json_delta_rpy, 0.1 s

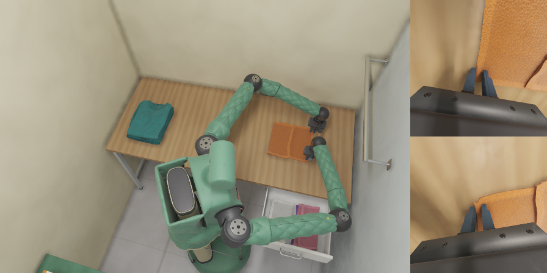R 734 173 835, -8 5 -100, -84 53 9, 15. L 858 367 835, -7 5 -100, -84 54 9, 15. Base. Camera -29 -617 2698, 7 54 -84, 96 -27 -10

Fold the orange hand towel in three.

{"right": {"position": {"x": -0.9, "y": 0.7, "z": 0.2}, "grip": 0.10}, "left": {"position": {"x": -0.9, "y": 0.8, "z": -0.5}, "grip": 0.11}}
